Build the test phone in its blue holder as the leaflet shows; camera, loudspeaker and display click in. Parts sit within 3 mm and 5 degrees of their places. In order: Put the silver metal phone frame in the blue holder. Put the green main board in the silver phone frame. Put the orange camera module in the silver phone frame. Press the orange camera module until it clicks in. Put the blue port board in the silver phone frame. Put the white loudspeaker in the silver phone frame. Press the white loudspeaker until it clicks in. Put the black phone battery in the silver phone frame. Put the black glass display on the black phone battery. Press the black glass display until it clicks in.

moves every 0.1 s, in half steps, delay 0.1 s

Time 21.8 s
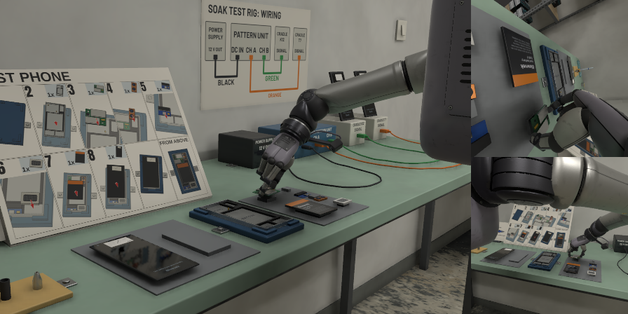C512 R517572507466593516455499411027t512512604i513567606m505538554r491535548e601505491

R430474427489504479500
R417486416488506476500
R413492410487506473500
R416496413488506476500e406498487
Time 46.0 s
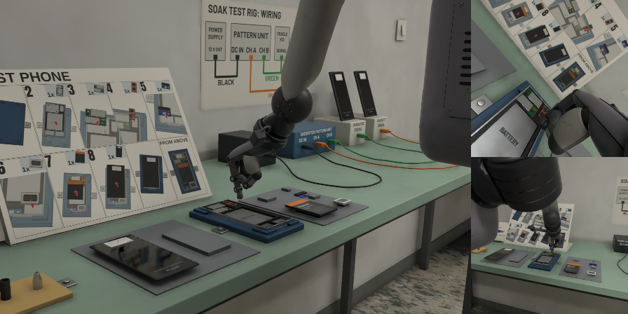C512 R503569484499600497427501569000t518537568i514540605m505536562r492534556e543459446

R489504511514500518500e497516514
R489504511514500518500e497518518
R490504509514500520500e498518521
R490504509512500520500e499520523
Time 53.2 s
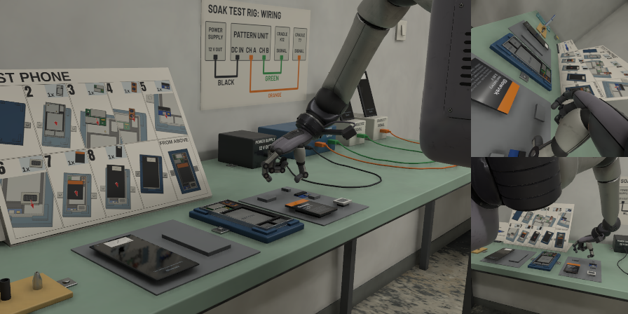C512 R526570512491600498409491460035t513507593i513572594m505536562r492534556e571472482

R538504530504454491500
R534504528502456490500
R530506522501462492500
R522512515503472493500
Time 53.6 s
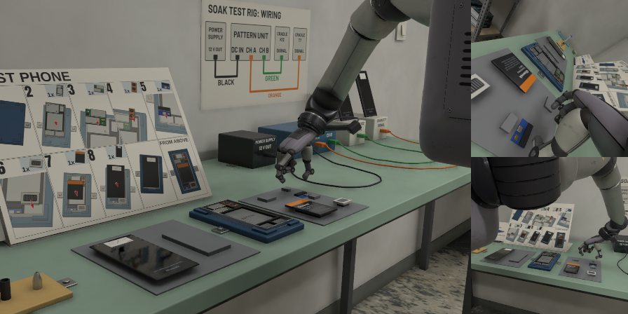C512 R533571517497600499423497437035t513507593i513572594m505536562r492534556e569479483

R514514508501482496500
R507510503
hold
hold
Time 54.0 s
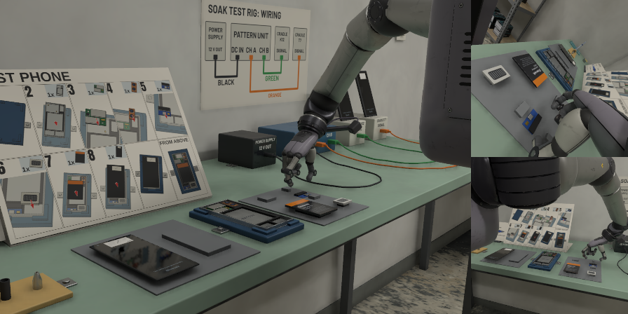C512 R536573520500600499432500427035t513507593i513572594m505536562r492534556e568485484

hold
R499512497502500501500t500502499i500497497
R500526496t500503499i500498500e507516505
R500534496t500506499i500496500m500500498r500500498
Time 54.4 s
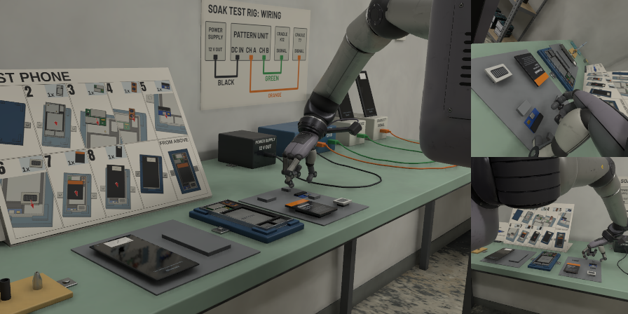C512 R536575520500600499432500427033t513508592i513570593m505536562r492534556e568485484

R501532496t500501500i500500499m501500500r500500499
R501522496t499502500i500497499m500500499
Rt500504499i501496498m500500498r500500498
Rt500506499i501494498m500500497
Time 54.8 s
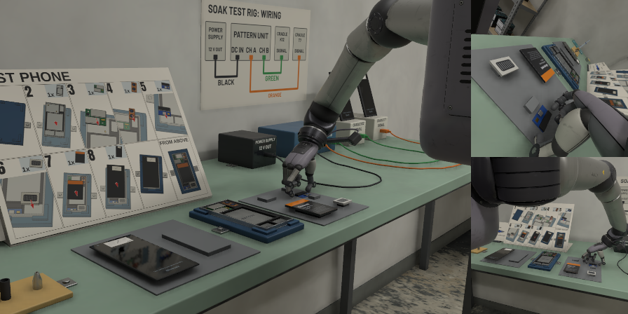C512 R536579520500600500432500427029t513511592i513568592m505536561r492534554e569489485

R499502497t501507498i501494498r500500498
Rt500498499i499502500m500500503r500500502
Ri499504501r500500503
Rt500501500i500496501
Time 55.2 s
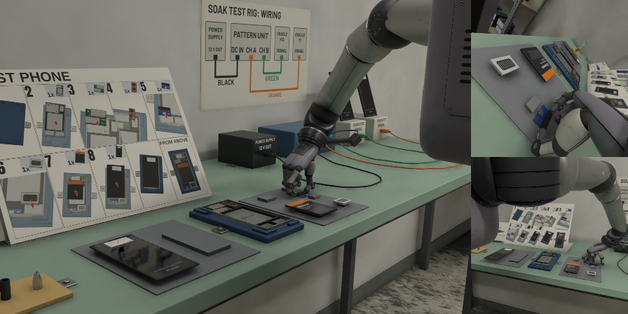C512 R536580520500600500432500427022t513515590i514564591m505536561r492534554e569490485

Rt500502500i500496500
Rt501503500i501495500
Rt501503500i501495500
Rt501503500
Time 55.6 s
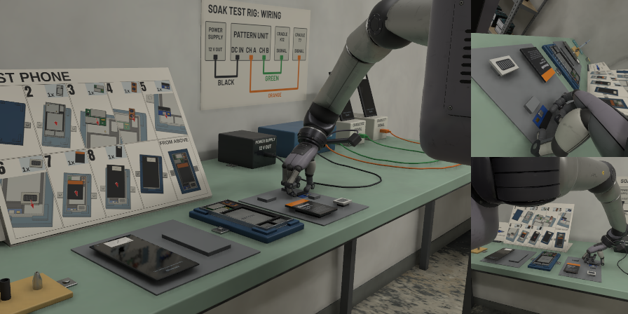C512 R536580520500600500432500427020t514516590i514560591m505536563r492534555e569490485

Ri500498500
R501500498t499500500m500500499
Rt499502499i500497499m500500497r500500498
hold
Rt501504499i501495499m500500497r500500497
Rm500500497
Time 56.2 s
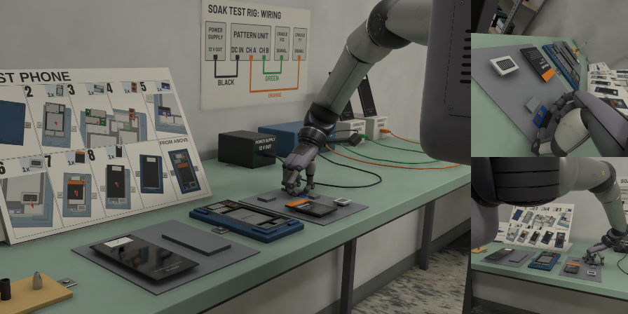C512 R536580520500600500432500427018t514517591i514559591m505537560r492534554e569490485

Rt500504499r500500498
Rm500500497r500500498
hold
R501498498i501494498m500500497r500500498
R501490498t500506498i501492498r500500498
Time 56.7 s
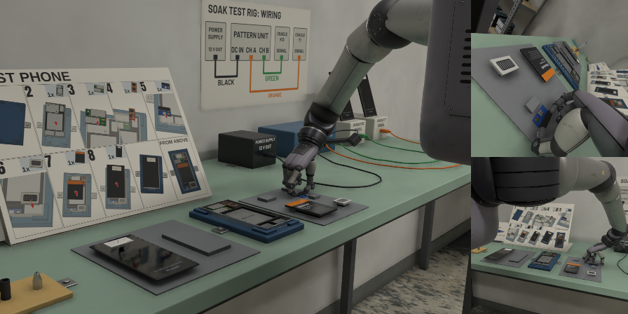C512 R536580520500600500432500427018t514517591i514559591m505537556r492534551e569490485

R500476496r500500498
R495456485502500501500m500501498r500501498
R486444469i501492497
R472452435503500503500
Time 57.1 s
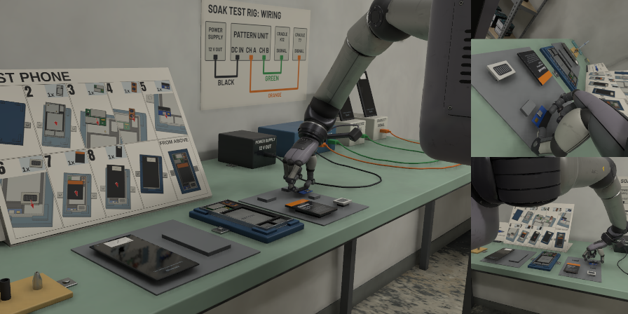C512 R536576519500600500432500427018t514517591i514559592m505537554r492534548e569486485

R459468402505500504500r500501499
R451484378506500507500e487416463
R448492368506500507500t500505499i500496499e489428463
R448496368506500507500t500500501i499500502m500499510r500498508e492442467
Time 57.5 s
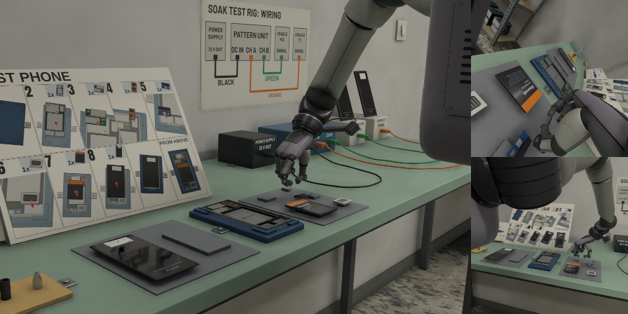C512 R529571504497600503432500427009t514523589i515551589m505538553r492536547e566472480

R462496404t501501502i500498503
R481498445t500502501i500498502
Rt500503501i500496501
Rt500504500i501495500
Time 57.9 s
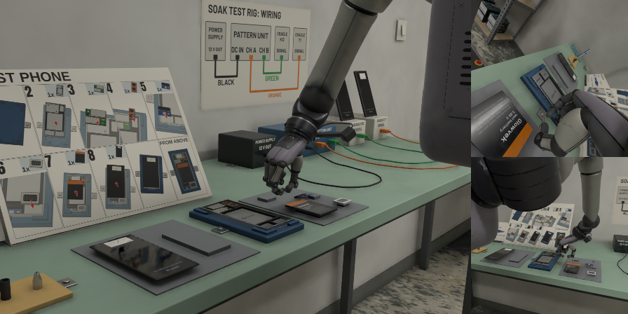C512 R523571489495600505432500427005t514525591i515549592m505536562r492533555e565465475

R499498497t500504500i500495500
Rt500504500i501495500
R500498496t500498500i499504500
R502500484t499489500i498516499
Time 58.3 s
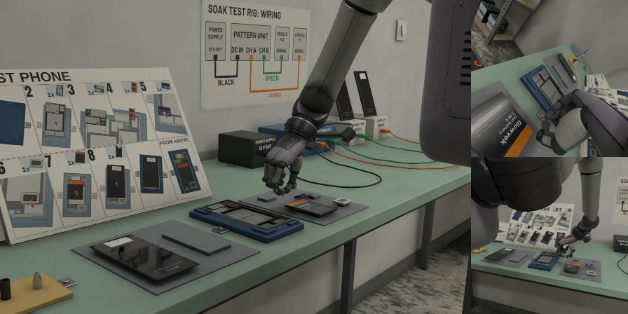C512 R523571489494600505432500427000t514529591i516545592m505536563r492533555e565465475

R502502467498500499500t499482501i497524499
R504502441494500498500t499482503i498523502
R506504419491500496500t499486502
R507504406488500498500
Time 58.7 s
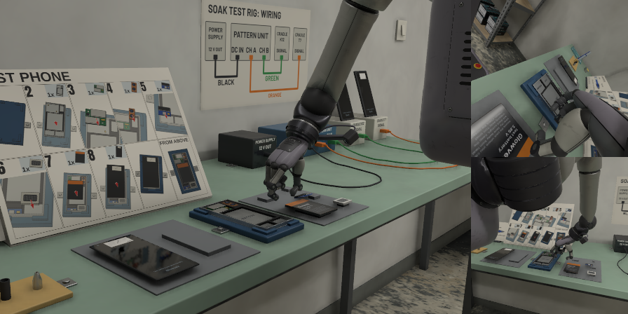C512 R524571483495600503432499427028t513512593i513569593m505537563r492533555e565464475

R507506406490500498500
R505512422492500499500
R504516446494500498500e503508508
R502512468
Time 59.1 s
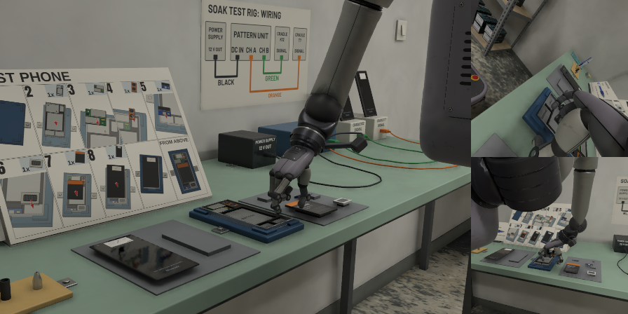C512 R525573469496600498432496427035t513507593i513572594m505537563r492533555e565462473

hold
R500502494
hold
hold
hold
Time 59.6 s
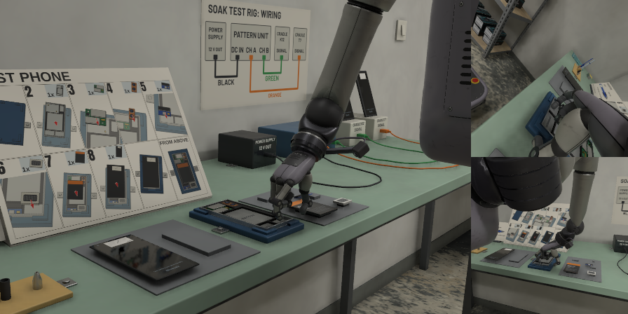C512 R525574466497600497432495427035t513506593i513572594m505537563r492533555e565463475

hold
R502490511
R506484528500498500500
R513482561
R519488589503498499500
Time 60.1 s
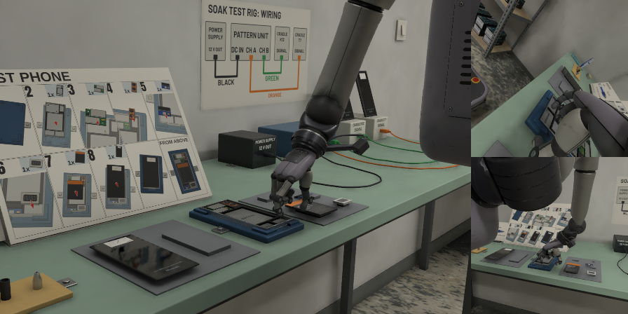C512 R526573469497600497432495427035t513506593i513572594m505537563r492533555e565462474

R525494613503498497500
R529496625503496497500e505532521
R530496632503496497500e509542527
R530496632503496497500e514550531
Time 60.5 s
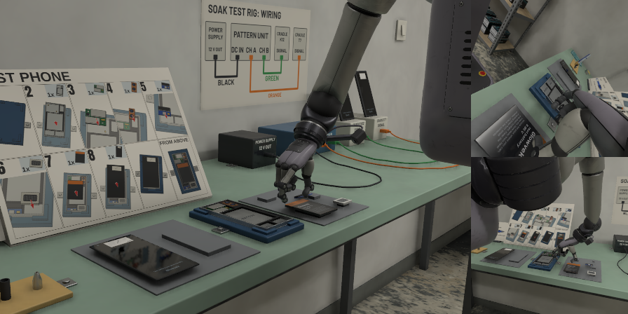C512 R529572487498600498433497426035t513506593i513572594m505537563r492533555e565465476

R529496625503498497500
R527498613503498497500
R520506587
R514512559
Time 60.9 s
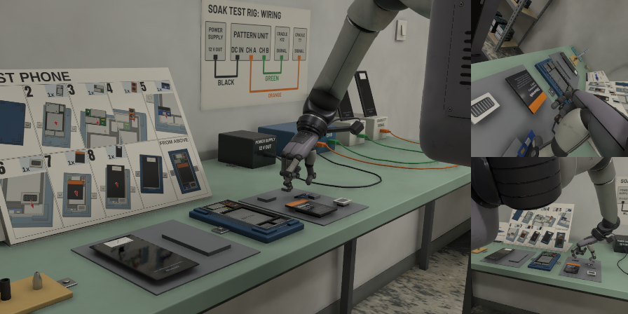C512 R534571508499600499434499425036t513506593i513572594m505537563r492533555e567474481

R507510531
hold
hold
hold
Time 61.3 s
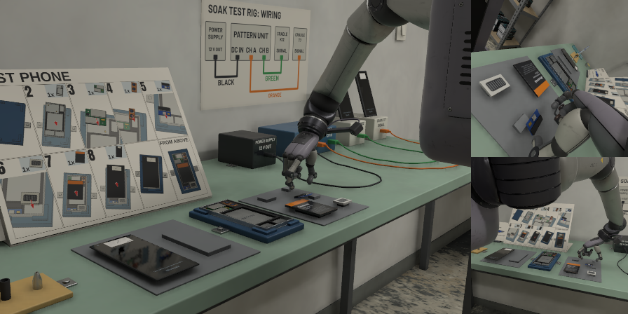C512 R535573514500600499434499425036t513506593i513572594m505537563r492533555e568480483

hold
R501512498503500499500t500503499i500499500
R501526498505502498500t500505499i500495500m500500499r500500499
R501534498t500504498i500496498r500501500
R501532498t500501500i500498500
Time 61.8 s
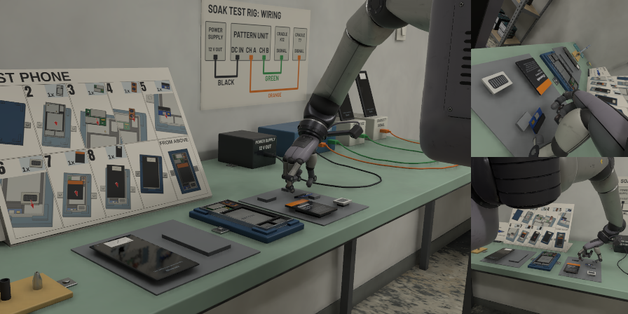C512 R535576514500600501434501425031t513510592i513570594m505537562r492534555e568481483

R501522498501500498500t500503499i500498499m500500499r500500499
Rt500501499i500499499m500500501r500500501
R499502497t500499500i500500499m500500501r500499500
Rt500503499i500496498m500500499r500500499
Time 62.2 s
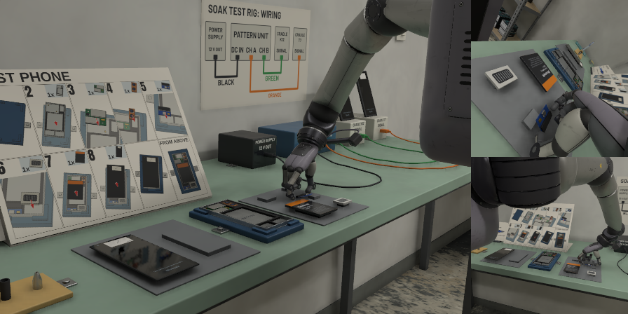C512 R536579514501600501434502425028t513512591i513567592m505537562r492534555e567484483

Rt500500499i500500499m500500501r500500501
Rm500500501r500500501
Rt501504499i501495500m500500501r500500501
Rt500504500i500495500
hold
Rt500502500i500495500
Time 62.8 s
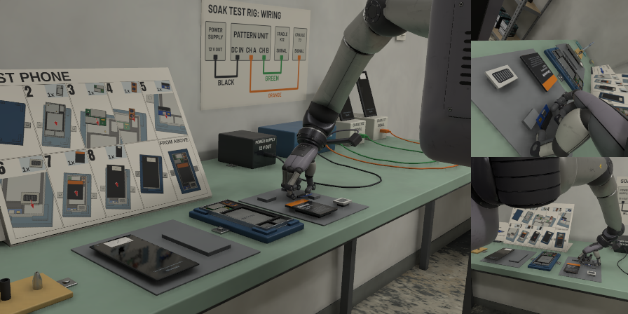C512 R535580514501600501434502425022t514515590i514563591m505537563r492534556e567485483

hold
Rt501501500i501495500
Rt500499500i500499500
R501500498t500502499i500498499m500500498r500500498
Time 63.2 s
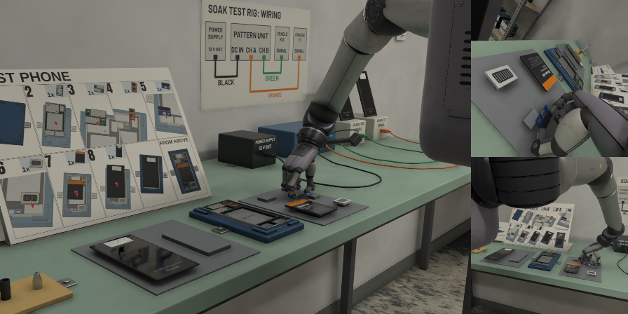C512 R535579514501600501434502425019t514516590i514559591m505537563r492534556e567484483

Rt500503499i500498499m500500497
Rt500505499i501496499r500500497
Rm500500497
Ri501495499m500500497r500500498
R499502497t500503499r500500498
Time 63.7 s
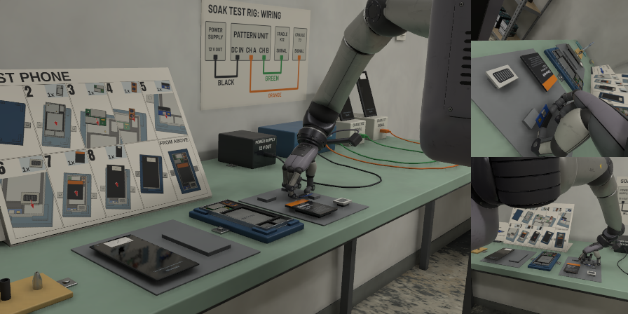C512 R536579515501600501434502425018t514517590i514559591m505537560r492534553e567485483

Rm500500497r500500498
hold
Rm500500497r500500498
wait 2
R500494496t500505499i501493498m500501499r500501499
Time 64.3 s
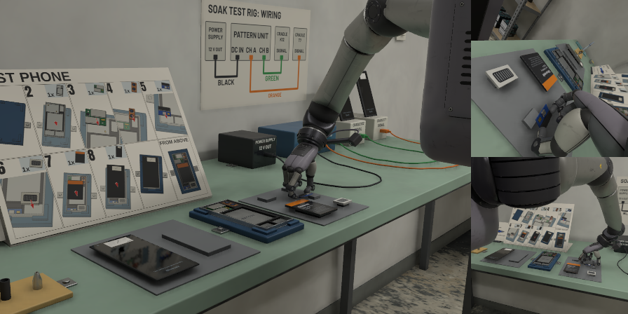C512 R536579515501600502434502425018t514518590i514559592m505537555r492534550e567485483

R500486496i501492498m500501499r500501499
R499474497i501492497
R501468498m500500499r500501499
R501474496t500507497i501492497r500501499
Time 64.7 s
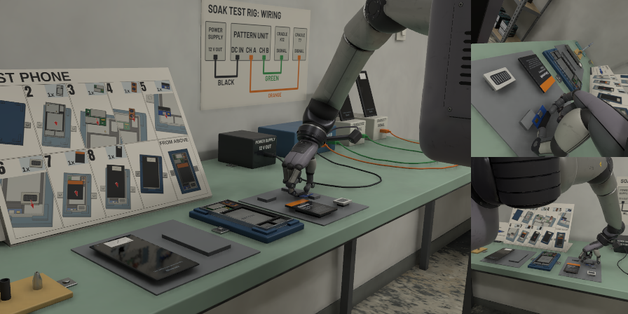C512 R535578514501600501434502425018t514518591i514558592m505538554r492535549e567483483

hold
Rt500505498i501494498r500501499
Rt500503499i501495499m500500501
Rm500500502r500500501
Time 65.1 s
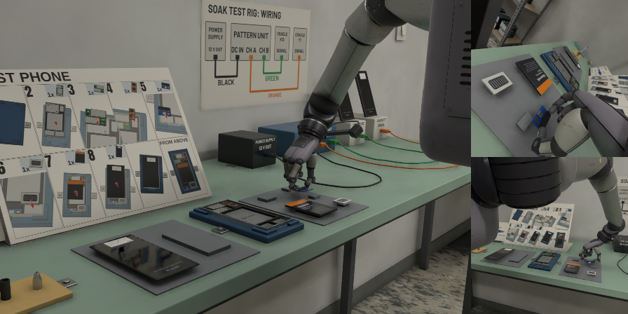C512 R536575514501600501434502425018t514518591i514558592m505538553r492536548e567480483

Rr500499502
R499490497m500500502
R497474492502500501500
R489466474503500503500
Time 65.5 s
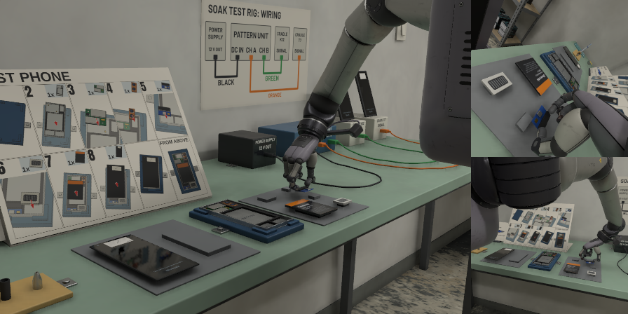C512 R535574514501600501434502425018t514518591i515558592m505537555r492535549e567480483

R476470446508502507500
R465480418509502510500
R459490402510502513500e504434474
R457494395512502513500e511442478
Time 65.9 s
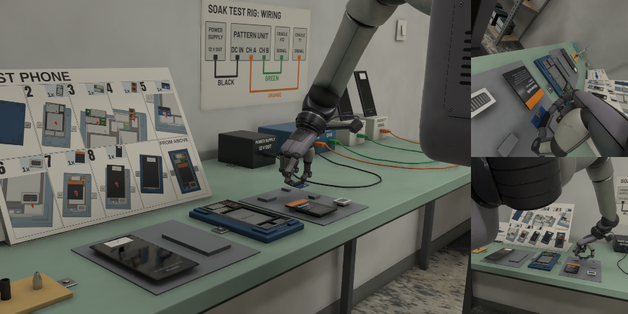C512 R531570506497600505433502426018t514518591i515558592m505537556r492535549e566472479

R456496393511502515500
R456496393512502513500t500503498r500500501
R454498392512500513500
R454498392512500513500
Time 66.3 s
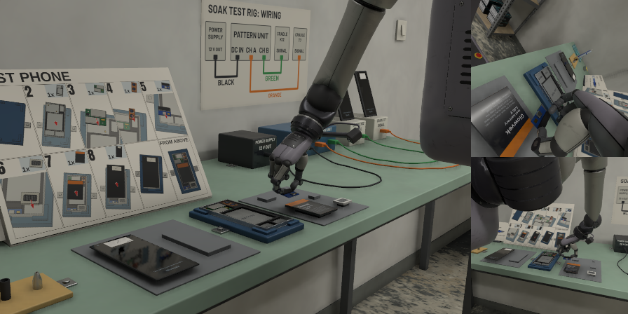C512 R525570491490599511432501427017t514518591i515558592m505537556r492535549e568463476

R456498393511500515500e540500518
R458500393511502515500e560524538
R457502395509502514500e585564563
R464506411509502510500
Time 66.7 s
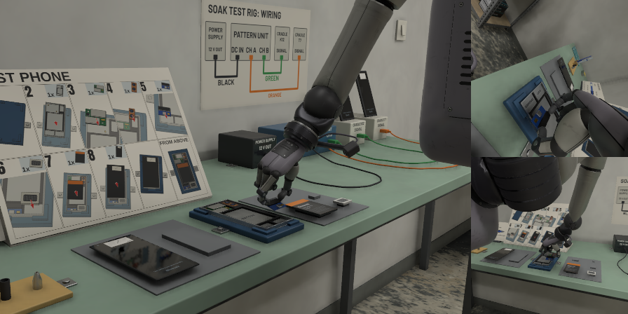C512 R516570471481596519431500427017t514518591i514558593m505537556r492535550e574462478

R475510439508500507500
R486510469t500504500i500496499r500500499
R494508487503500503500t500504500i500496499m500500499
Rt501504501i500496501m500499507r500498506
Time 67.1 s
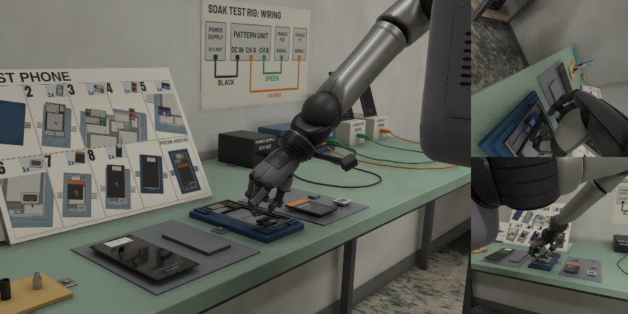C512 R512572461477595522431500427011t514522590i515552591m505537556r492535550e587478488

Rt500504500i500497501
Rt500504500i500496501r500499505
Ri500495500
Rt500503500i500495500
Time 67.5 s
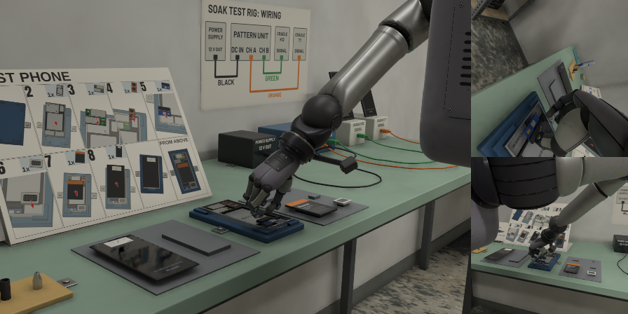C512 R512572461476594523431500427004t514526590i515549592m505536562r492533555e589481489

Rt501503501i501495500
Rt500504500
Rt500504500
R499492497t500504500
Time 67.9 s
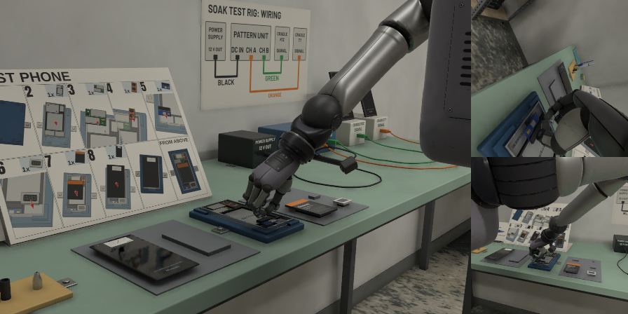C512 R512572461476594523431500427000t515530591i516543592m505536562r492534555e589481489

R499484497t500504500
R499478497t500505500
R501478498t500500499i500499499
R501484498t500502498i500496498m500500499r500500499
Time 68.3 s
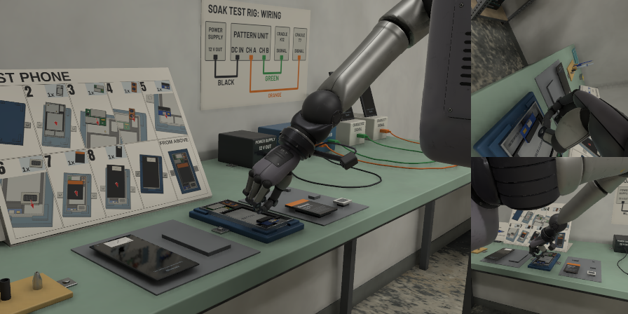C512 R512570461476594523431500427000t514534591i516543592m505536562r492534555e588479489

Rm500500497r500500498
Rr500500497
Rm500500497
Rm500500498
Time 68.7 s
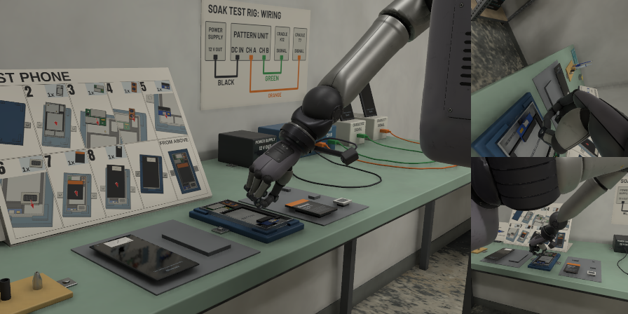C512 R512568461476594523431500427000t514533590i516542592m505537560r492534553e588476488

Rm500500498r500501499
Rt501502500i500499500r500501499
Rt501498504i499506507
Rt499485512i496524514m500500502r500500501
Rt497467514i496537512r500499502
Rt499462509i498540504m500501503r500499503
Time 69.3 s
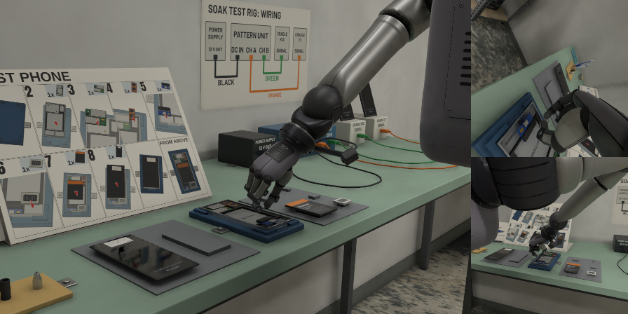C512 R512568461476594523431500427008t514526598i513556603m505536559r492534552e588476488

Rt500470502m500500503r500499503
Rt500485498i501512498r500500502
Rt500493498
hold
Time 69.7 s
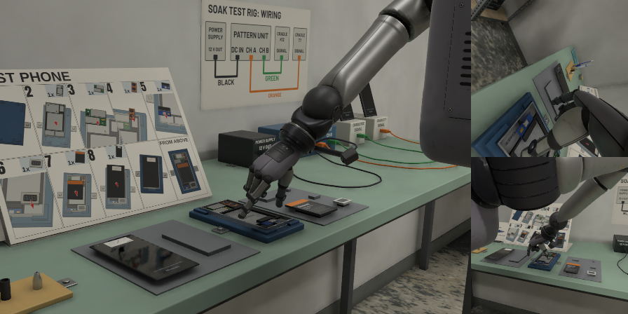C512 R512568461476594523431500427058t513492604i512588604m505537562r492533555e588476488

R500498500t500508501i500490502
R507498505503500497500t500516501i500484501
R513498511506500496500t500516501i500485501
R519498518507498494500t500512500i500489500
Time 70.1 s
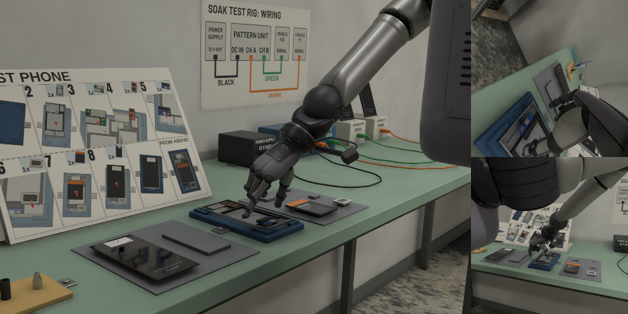C512 R512568462476594523431500428049t513497604i513580606m505536562r492534555e588475488

R520498521507498494500t500502500i500498500
R522498521507498494500t500507500i500493500m500500499r500500499
R522500521508500495500t500505500i500496500m500500501r500500501
R524500522508500495500t500503500i500497500m499500500r499500500
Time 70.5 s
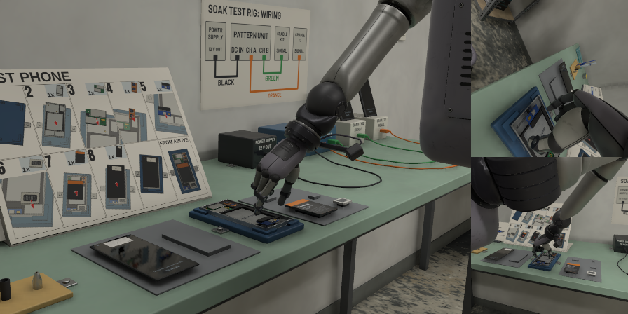C512 R516568465479594526432505427034t513507605i513570605m505536562r492534555e586469485

R524500522508500495500t500508499i501493499m500500499r500500499
R522498521507500492500t500501500i500498500m500501500r500501500
R520498521507500492500t500505499i500494499m500500499r500500499
R520498521507500492500t499498500i499503500m500500501r500500501
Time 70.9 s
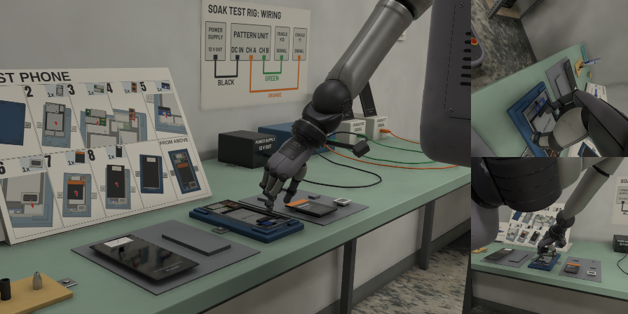C512 R520568470483594531432511427024t513514604i513564605m505537562r492534555e586466484

R518498520507500494500
R514498514
hold
hold
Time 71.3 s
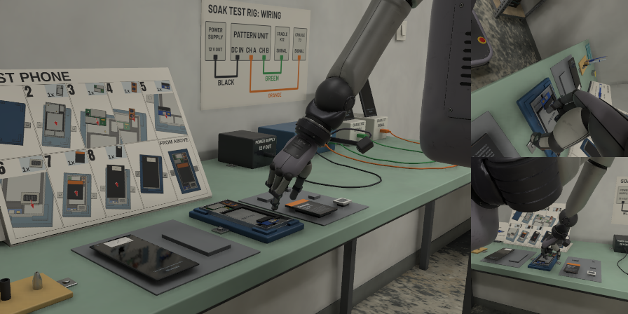C512 R523568473485593534433516428026t512513604i512566605m505537562r491534556e583460480

Rt500499500
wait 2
R498510495
R498518495
R496520494
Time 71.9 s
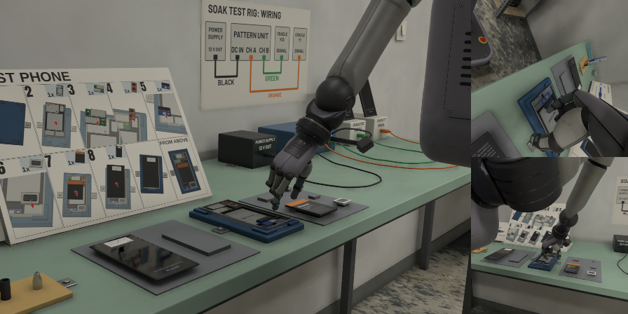C512 R523568473485593534433516428027t512512604i512566605m505537562r491534556e583461480

R494514493
R491506490
R489502489
R491500490
